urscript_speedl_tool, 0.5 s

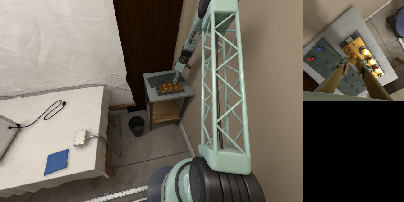R 258 760 917, -11 99 6, -53 0 -85, 28. Camera 859, 0 77 64, 100 0 0

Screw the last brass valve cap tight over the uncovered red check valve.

speedl(in_tool([0.001, 0.000, 0.014, 0.00, 0.00, 0.00]), a=5)
rq_move(228)
